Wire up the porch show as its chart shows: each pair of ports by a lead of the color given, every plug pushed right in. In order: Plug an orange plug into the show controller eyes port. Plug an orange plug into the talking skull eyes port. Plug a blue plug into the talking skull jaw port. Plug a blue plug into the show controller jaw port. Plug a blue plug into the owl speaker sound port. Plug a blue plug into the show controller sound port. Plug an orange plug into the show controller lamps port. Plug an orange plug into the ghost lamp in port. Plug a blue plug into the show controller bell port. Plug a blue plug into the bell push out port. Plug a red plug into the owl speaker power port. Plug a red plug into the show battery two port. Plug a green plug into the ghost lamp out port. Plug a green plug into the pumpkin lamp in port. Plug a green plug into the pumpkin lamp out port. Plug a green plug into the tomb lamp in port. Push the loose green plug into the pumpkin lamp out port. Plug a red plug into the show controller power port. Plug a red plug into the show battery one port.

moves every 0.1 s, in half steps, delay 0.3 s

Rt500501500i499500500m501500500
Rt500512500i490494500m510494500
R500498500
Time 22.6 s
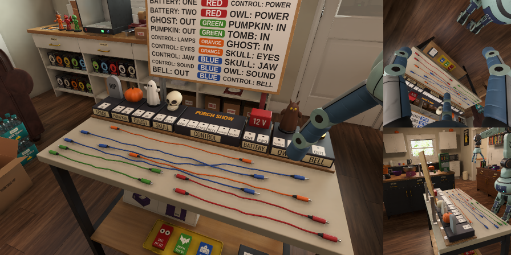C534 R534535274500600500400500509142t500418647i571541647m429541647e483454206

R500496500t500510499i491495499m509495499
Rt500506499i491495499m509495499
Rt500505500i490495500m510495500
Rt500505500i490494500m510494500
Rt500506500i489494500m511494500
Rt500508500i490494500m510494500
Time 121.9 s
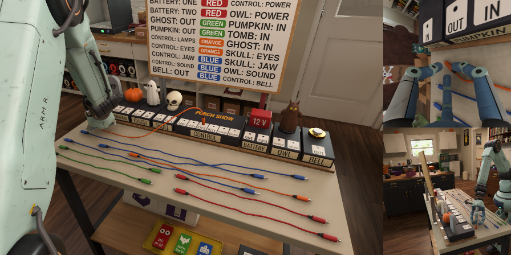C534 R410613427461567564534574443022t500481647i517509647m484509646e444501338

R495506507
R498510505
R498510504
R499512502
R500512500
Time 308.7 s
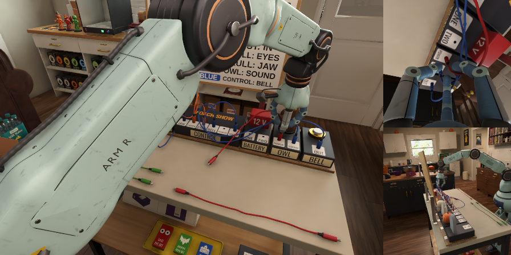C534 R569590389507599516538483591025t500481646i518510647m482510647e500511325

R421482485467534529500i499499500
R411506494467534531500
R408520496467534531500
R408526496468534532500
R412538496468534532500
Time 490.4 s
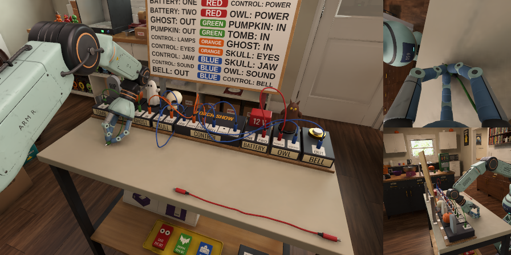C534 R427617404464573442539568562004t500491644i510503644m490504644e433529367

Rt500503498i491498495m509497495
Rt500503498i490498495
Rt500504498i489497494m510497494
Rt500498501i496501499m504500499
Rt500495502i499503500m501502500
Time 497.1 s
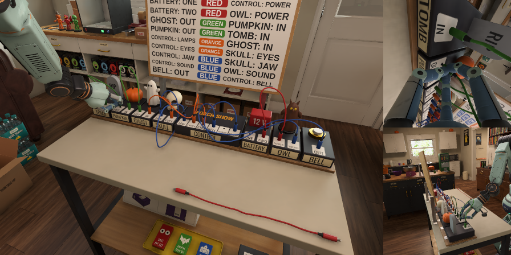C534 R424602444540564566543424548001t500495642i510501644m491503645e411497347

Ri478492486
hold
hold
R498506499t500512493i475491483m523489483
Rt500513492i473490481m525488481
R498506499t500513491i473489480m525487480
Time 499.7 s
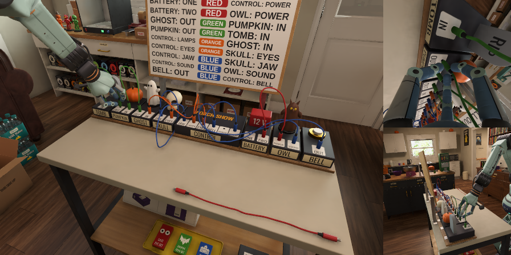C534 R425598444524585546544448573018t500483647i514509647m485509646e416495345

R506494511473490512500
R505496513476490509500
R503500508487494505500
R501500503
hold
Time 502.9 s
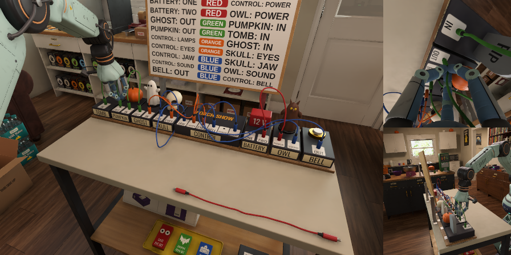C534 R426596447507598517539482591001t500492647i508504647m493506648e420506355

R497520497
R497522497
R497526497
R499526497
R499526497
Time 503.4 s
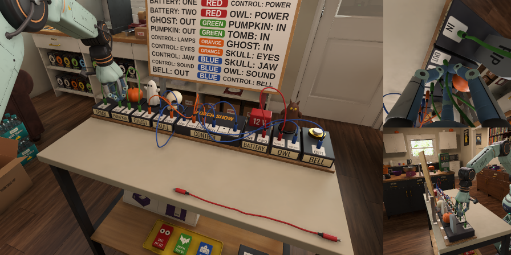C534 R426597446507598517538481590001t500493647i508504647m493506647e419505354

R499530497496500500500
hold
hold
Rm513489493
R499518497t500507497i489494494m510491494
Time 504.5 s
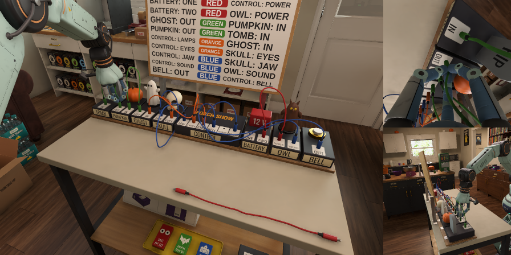C534 R425598445507598516538482591005t500491646i510505646m492507646e419506354

R483476455m498501500
R478466446m502500500
R476458439500498500500m503499500
R475456428500488500500
R481460419500476500500
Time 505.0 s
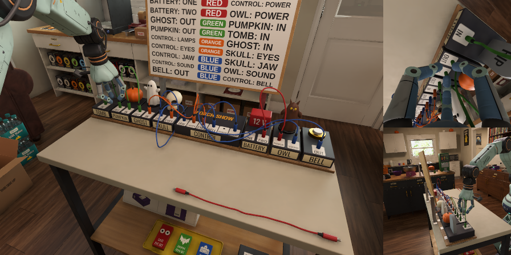C534 R423594439507598516538483591025t500481646i517510647m481511647e418499348

R505466408497470501500
R530470402497466501500
R546476406498468499500
R552482418498470499500
R548486431497474501500
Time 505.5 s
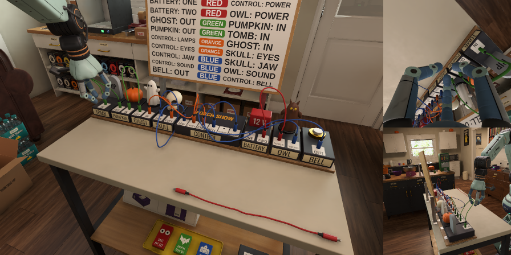C534 R418583418504598518524482595022t500481646i517510647m483510647e418484329

R540488443497478501500
R523492468498488499500
R507498490
hold
hold
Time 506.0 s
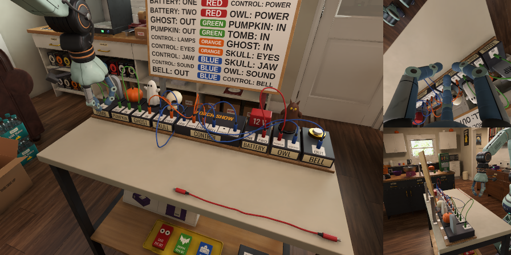C534 R430578397499598518498482598022t500481646i517510647m483510647e421476309

hold
B500497500
B500493500
B500488500
B500483500
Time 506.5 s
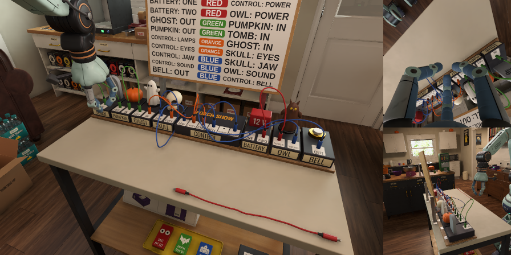C534 R430578395499598518497482598022t500481646i517510647m483510647e421475308

B500478500
B500474500
B500471500
B500468500
B500466500
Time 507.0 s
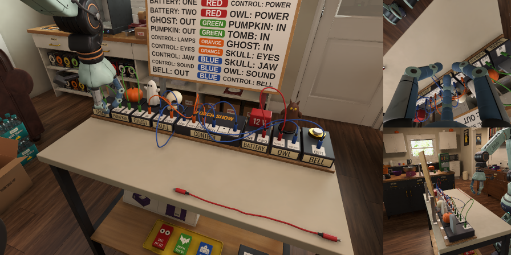C534 R437578393499598517497483598022t500481646i517510647m483510647e428475306

B500464500
B501464499
B501464499
B500464500
B500465500
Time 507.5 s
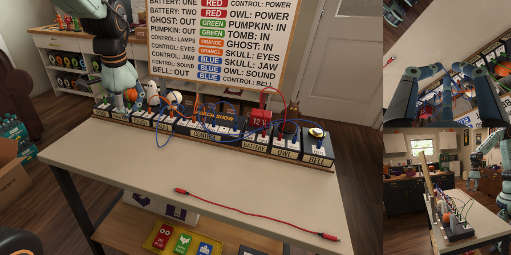C534 R454578386499598517497483598022t500481646i517510647m483510647e445476299

B500468500
B500471500
B500474500
B500478500
B500482500
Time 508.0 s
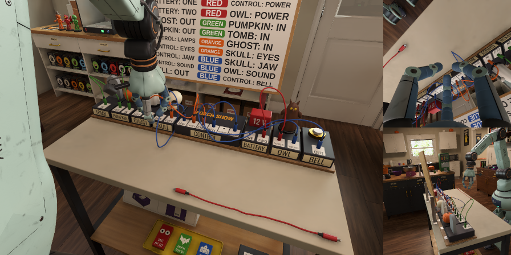C534 R473578380499598518497482598022t500481646i517510647m483510647e463475293

B500486500
B500491500
hold
hold
hold
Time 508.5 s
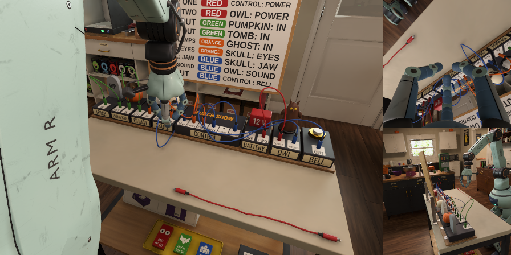C534 R483578376499598517497483598022t500481646i517510647m483510647e474475289

hold
hold
hold
hold
R512508479499504502500
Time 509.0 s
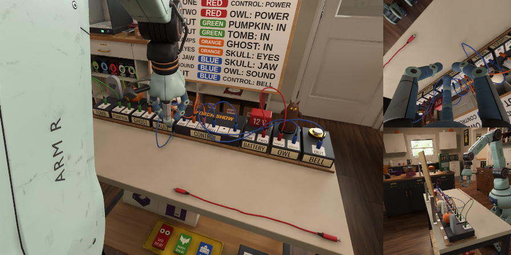C534 R484578376499598517497483598022t500481646i517510647m483510647e474475289

R522514460496510505500
R523514458490524513500
R521512468485536520500
R519512471483540523500
R519512471483542523500
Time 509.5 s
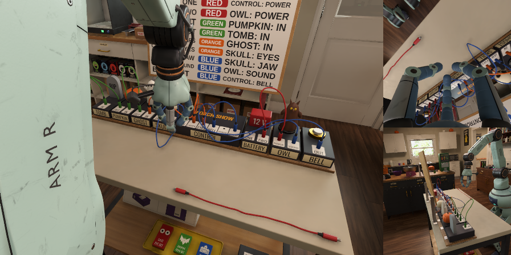C534 R487579370497599515503485599022t500481646i517510647m483510647e475475286

R520512469481542522500
R520512469481542522500
R517512470484542521500
R518514469484542521500
R518514469481540522500
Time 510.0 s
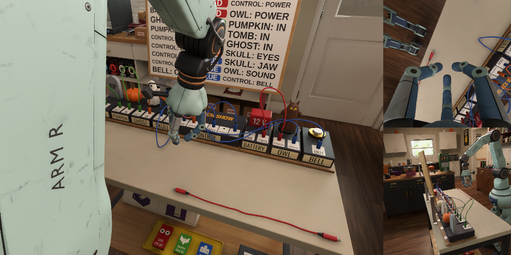C534 R491583361480598505542505591022t500481646i517510647m483510647e477476289

R519516471481540522500
R518518473483542523500
R517522472483542523500
R515526476483542523500
R513530480484542521500
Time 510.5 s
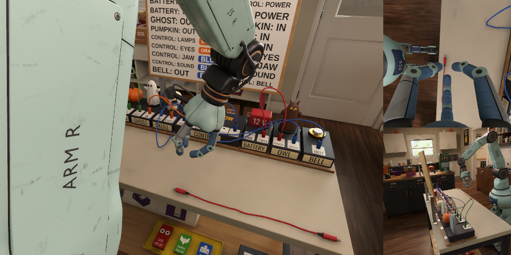C534 R496586353460592502570530565022t500481646i517510647m483510647e482478293

R510532483482540521500
R509534484481540522500
R507536488483542523500
R506538492484542521500
R503538493484542521500
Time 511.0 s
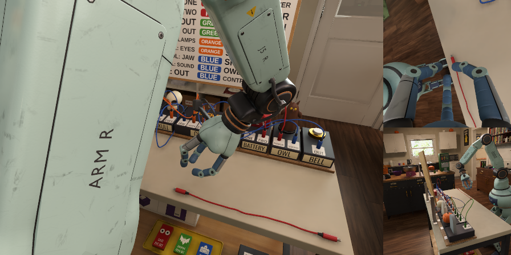C534 R499594347443582508580554527022t500481646i517510647m483510647e490481298

R502538495484540521500
R502538495485536520500
R502540495488530517500
R502538496494518508500
R501534498
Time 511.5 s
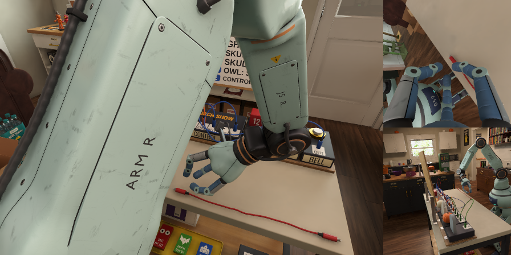C534 R500604345432570521569571487022t500481646i517510647m483510647e501488303

R501520498
hold
hold
R500500500
hold
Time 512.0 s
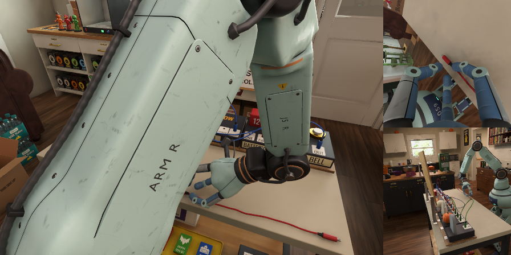C534 R500612345430567526563574477022t500481646i517510647m483510647e508494307

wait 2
R497500501
R494502504
R491502505
R491502505
R489502504
R490504502
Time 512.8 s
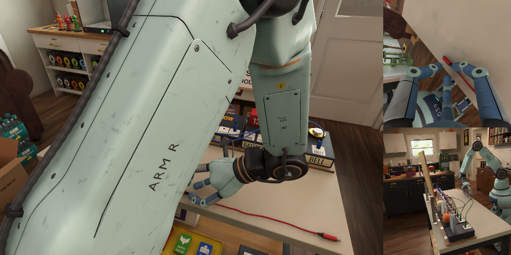C534 R499612345430567526563574477022t500481646i517510647m483510647e508494307

R492504503
R491502505
R491502505
R489502504
R489502504
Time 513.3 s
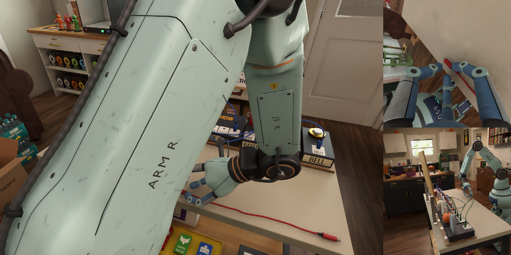C534 R497613346431567526563574477022t500481646i517510647m483510647e507494308

R491502505
R493504506
R494506504
R495508502
R495510502
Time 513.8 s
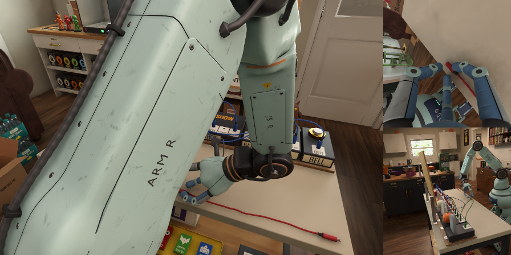C534 R494613348430567526563574477022t500481646i517510647m483510647e506494309

R496510500
R497510501
R500510500
R500512500
R500500500
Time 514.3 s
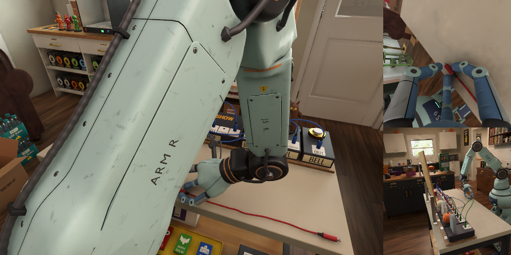C534 R493616348430567526563574477022t500481646i517510647m483510647e506495311

Ri500503501
hold
R500500500
hold
hold
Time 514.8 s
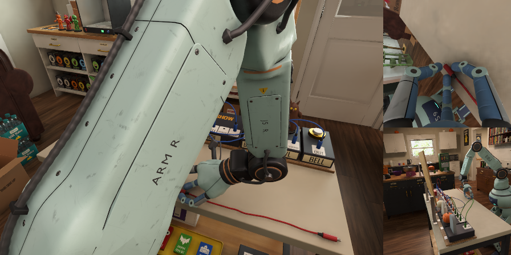C534 R493616348431567526563574477021t500481646i516509646m484509647e507496311

Rm501500500
Rt500504499i495498498m506497498
Rt500509496i488493494m513493493
R500502500t500514493i481490489m518489489
Rt500509496i488493493m511493493
R500502500t500508497i484494491m516494491
R500504500t500504498i486495492m514496492
R500508500t500497501i493500497m507500497
R500508500t500491504i501504502m499505502
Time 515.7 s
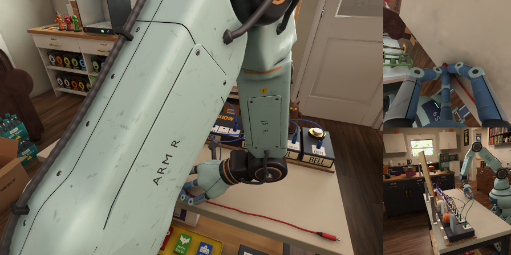C534 R493617348430567526563574477003t500492641i511502643m490502643e507496311

Ri501505502
R500504500t500498501i498503500m503503500
Rt500508496i488497494m512498494
Rt500515492i481492488m520494488
Ri481493488
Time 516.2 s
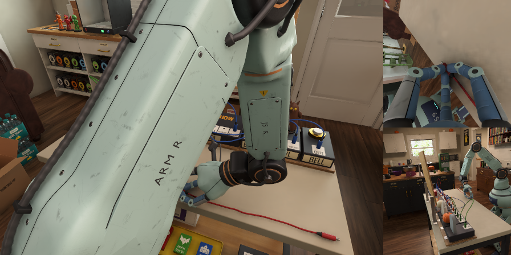C534 R493618348430567526563574477008t500486645i511503644m489501643e508497312

Rt500508496
hold
Rm519495488
Ri482495489
hold
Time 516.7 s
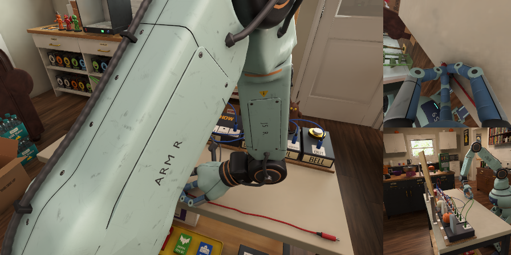C534 R493618348430567526563574477003t500492642i510501643m490500643e508497312

R499500502500498500500
R502484505500496496500
R504468506503492488500i482495489
R504460506509484475500t500506496
R501458507513476464500
R500458509515472461500t500507496i483494489m518495489
R502458510515470461500
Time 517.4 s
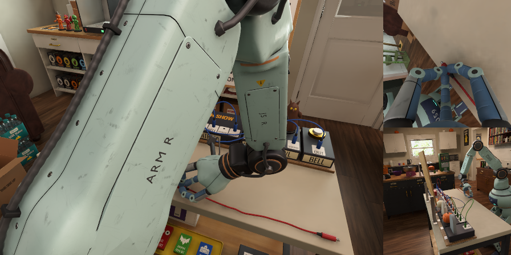C534 R493614349434571524569570482002t500493642i510502643m490501643e505494310

R503458508516472459500
R505458509518472460500
R505460513517472462500
R509462519518472460500
R514464524518472460500
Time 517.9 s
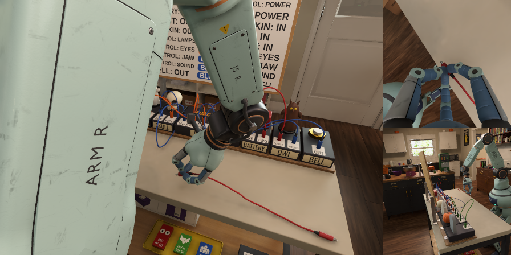C534 R495603351459589521591540511002t500493642i510502643m490501643e488481297

R517470527520474461500
R521476536520472461500
R523482541517472462500
R528488545518472460500
R532492547518472460500
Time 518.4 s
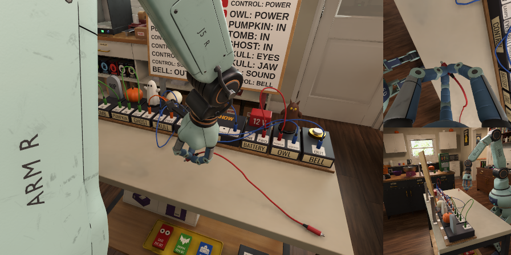C534 R499594358488595530592500539002t500493642i510502643m490501643e477475285

R533492549518472460500
R532492551518472460500
R534494552520472461500
R538498554519470462500
R536504557519470462500
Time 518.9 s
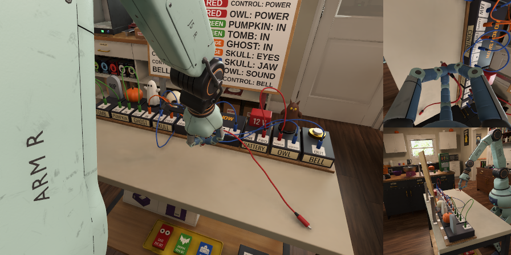C534 R509590371513589544570460559002t500493642i510502643m490501643e476475285

R536512562520468465500
R533522565517472472500
R529530563513480481500
R526532555507490490500
R521532546
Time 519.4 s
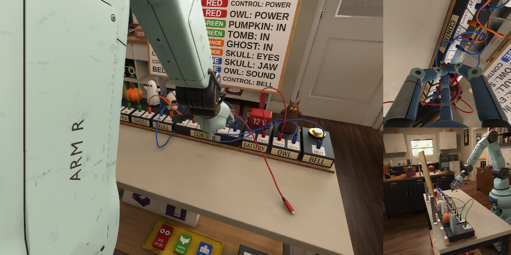C534 R518591388525573564533432565002t500493642i510502643m490501643e480478295

R514526537
R511518529
R507508514
hold
R500500500
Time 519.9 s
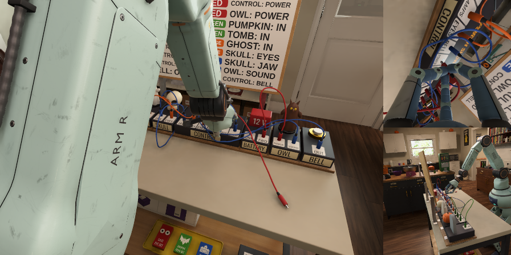C534 R524598401525569568524427564002t500493642i510502643m490501643e486486309

hold
hold
hold
hold
R502500501499500497500
